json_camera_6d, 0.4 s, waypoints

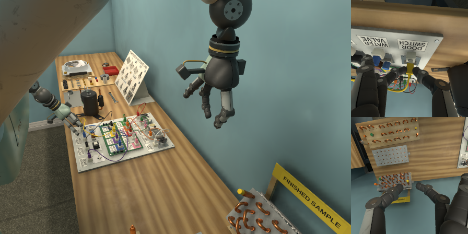R 88 -1 549, -5 85 52, -38 -50 78, 27, tips 0 -23 145, 23 103 129, 0 21 147, -23 103 129. L -534 35 1297, 52 60 61, -41 -45 79, 9, tips 0 15 144, 23 -85 143, 0 -12 145, -23 -76 145. Base. Camera 807, 5 -85 -53
{"right": {"position": [0.088, -0.001, 0.549], "rotation": [-0.924, 0.159, -0.346, -0.378, -0.501, 0.779], "gripper": 0.027, "thumb": [0.000, -0.023, 0.145], "index": [0.023, 0.103, 0.129], "middle": [0.000, 0.021, 0.147], "ring": [-0.023, 0.103, 0.129]}, "left": {"position": [-0.534, 0.035, 1.297], "rotation": [-0.750, 0.661, -0.010, -0.409, -0.452, 0.793], "gripper": 0.009, "thumb": [0.000, 0.015, 0.144], "index": [0.023, -0.085, 0.143], "middle": [0.000, -0.012, 0.145], "ring": [-0.023, -0.076, 0.145]}, "base": [0.000, 0.000, 0.000]}

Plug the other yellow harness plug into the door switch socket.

{"right": {"position": [0.088, -0.001, 0.548], "rotation": [-0.924, 0.164, -0.346, -0.380, -0.501, 0.777], "gripper": 0.027, "thumb": [0.000, -0.023, 0.144], "index": [0.023, 0.102, 0.129], "middle": [0.000, 0.021, 0.147], "ring": [-0.023, 0.102, 0.129]}, "left": {"position": [-0.529, 0.035, 1.300], "rotation": [-0.751, 0.660, -0.010, -0.409, -0.452, 0.792], "gripper": 0.000, "thumb": [0.000, -0.004, 0.135], "index": [0.023, -0.087, 0.141], "middle": [0.000, 0.018, 0.129], "ring": [-0.023, -0.076, 0.145]}, "base": [0.000, 0.000, 0.000]}
